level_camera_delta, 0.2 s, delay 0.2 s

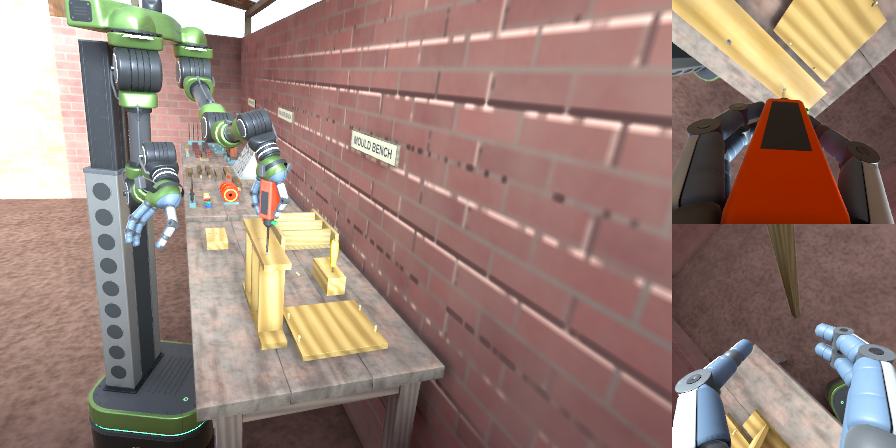R -413 387 935, -17 80 -58, -90 11 42, 70, tips 0 -44 146, 12 42 147, -12 43 147. L -156 349 1121, -2 100 -1, 82 2 -57, 35, tips 0 26 144, 12 -26 145, -12 -26 146. Base. Camera 745, 3 31 95, 100 -8 0

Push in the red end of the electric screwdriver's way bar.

R500500500500500500501t500500500i500500500m500500500 L498501499501500498485t500467485i500526491m500527491
